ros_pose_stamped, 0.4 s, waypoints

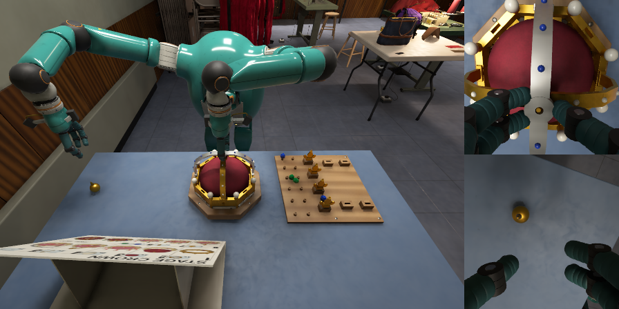R 546 -403 972, 0 0 -100, -89 -46 0, 40, tips 0 -29 146, 12 28 147, -12 28 146. L 535 68 985, -1 0 -100, 99 10 -1, 16, tips 0 17 145, 12 -16 146, -12 -16 146. Base. Camera 988 157 1421, -71 -10 -70, -12 99 -2
right_pose: {position: {x: 0.5462, y: -0.4030, z: 0.9722}, orientation: {x: 0.855, y: -0.519, z: 0.000, w: 0.001}}
right_gripper: {position: 0.0396}
right_thumb: {thumb_x: 0.0000, thumb_y: -0.0288, thumb_z: 0.1456}
right_index: {index_x: 0.0115, index_y: 0.0280, index_z: 0.1465}
right_middle: {middle_x: -0.0115, middle_y: 0.0279, middle_z: 0.1464}
left_pose: {position: {x: 0.5346, y: 0.0677, z: 0.9854}, orientation: {x: -0.671, y: -0.742, z: 0.003, w: 0.004}}
left_gripper: {position: 0.0165}
left_thumb: {thumb_x: 0.0000, thumb_y: 0.0173, thumb_z: 0.1455}
left_index: {index_x: 0.0115, index_y: -0.0162, index_z: 0.1463}
left_middle: {middle_x: -0.0115, middle_y: -0.0164, middle_z: 0.1461}
base: {forward: 0.0000, left: 0.0000, turn_left: 0.000}

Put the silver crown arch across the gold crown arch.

right_thumb: {thumb_x: 0.0000, thumb_y: -0.0289, thumb_z: 0.1455}
right_index: {index_x: 0.0115, index_y: 0.0276, index_z: 0.1465}
right_middle: {middle_x: -0.0115, middle_y: 0.0280, middle_z: 0.1464}
left_pose: {position: {x: 0.5346, y: 0.0675, z: 0.9771}, orientation: {x: -0.671, y: -0.742, z: 0.003, w: 0.004}}
left_gripper: {position: 0.0018}
left_thumb: {thumb_x: 0.0000, thumb_y: 0.0030, thumb_z: 0.1401}
left_index: {index_x: 0.0115, index_y: -0.0039, index_z: 0.1420}
left_middle: {middle_x: -0.0115, middle_y: -0.0054, middle_z: 0.1423}
